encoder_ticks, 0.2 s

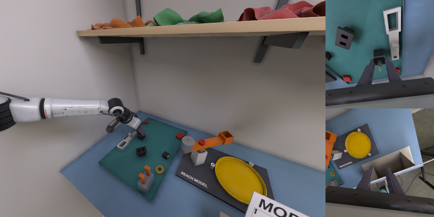R joints 142 64 -108 115 -57 108 -87, 335 -299 323, 0 0 -100, -65 -76 1, 40. L joints 98 60 -114 100 -102 50 30, 563 307 60, 42 -11 -90, 26 97 0, 35. Torso joints 340. Base. Camera 155 29 530, 80 27 -54, 32 -95 0
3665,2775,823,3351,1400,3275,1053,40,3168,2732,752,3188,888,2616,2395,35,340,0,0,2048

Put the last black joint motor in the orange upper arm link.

3665,2776,823,3351,1399,3275,1052,40,3191,2732,768,3202,902,2648,2394,0,340,0,0,2048
